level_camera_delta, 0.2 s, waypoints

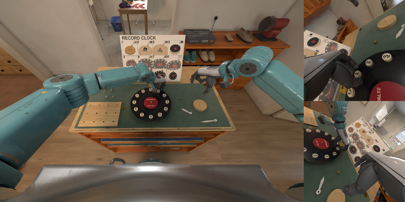R 233 374 351, 0 100 0, -51 -1 86, 47, tips 15 5 124, 15 89 124, 6 43 74. L 43 498 436, -1 100 3, -74 1 -67, 30, tips 14 -24 125, 24 -69 126, 6 -69 125. Base. Head 0 55. Camera 550, 0 82 57, 100 0 0

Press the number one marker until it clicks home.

R500500500500500500499t500500500i500500500m500500500 L500496500500500500501t500500500i500500500m500500500 E499500
